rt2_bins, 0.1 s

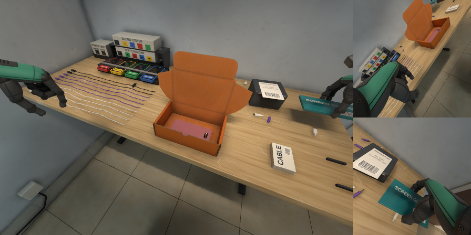R 545 -509 902, 0 -1 -100, 91 -40 0, 77, tips 15 1 125, 24 93 126, 6 93 125, -10 43 56, -22 42 51. L 468 329 960, 0 -1 -100, -67 74 -1, 18, tips 15 -24 124, 15 -71 126, 6 -43 74, -10 -41 66, -22 -39 60. Base. Head 0 31. Camera 195 0 1195, 71 0 -71, 0 -100 0

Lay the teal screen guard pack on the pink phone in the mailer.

0 118 141 132 127 129 126 90 128 128 128 128 128 128 128 128 128 128 128 128 128 128 128 128 128 128 128 128 128 207 128 128 128 128 128 128 128 128 128 128 128 128 128 128 128 128 128 128 128 128
